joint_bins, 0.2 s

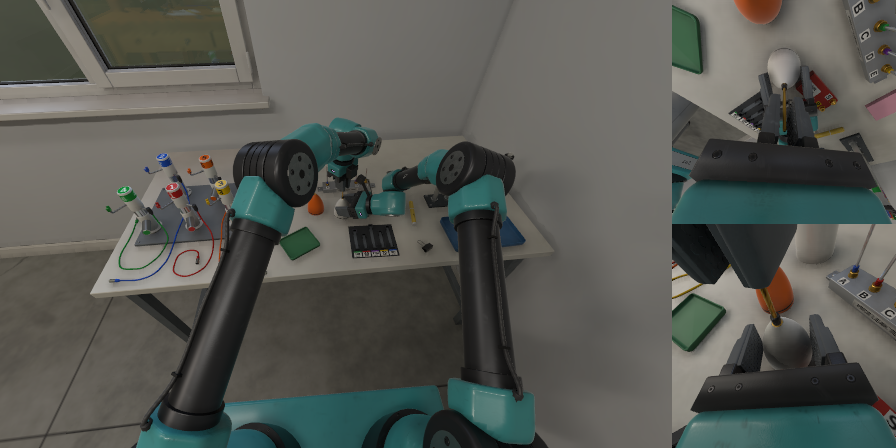R joints 6 62 77 78 47 44, 746 -83 48, 40 85 -34, 91 -42 0, 58. L joints -27 67 59 -20 64 -99, 747 -80 144, 0 0 -100, 69 -73 0, 13. Camera 48 -6 739, 66 -5 -75, -7 -100 0

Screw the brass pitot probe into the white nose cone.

128 128 128 128 128 128 132 128 128 128 128 128 208 35
